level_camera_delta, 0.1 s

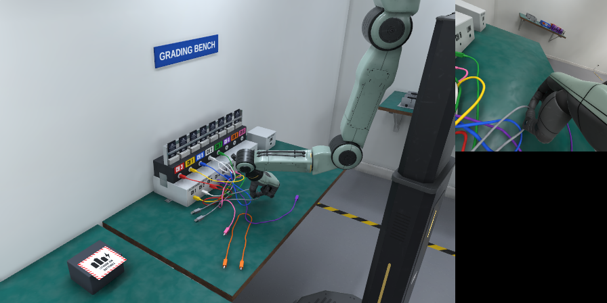R 149 834 1260, -11 98 16, 89 3 45, 0, tips 24 43 128, 26 58 129, 8 55 73, -14 52 66. Base. Camera 860, 1 45 90, 100 -2 0

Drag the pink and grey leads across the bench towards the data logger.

R506500505500498500500t501514493i503488492m500499501r500500501 B500500500
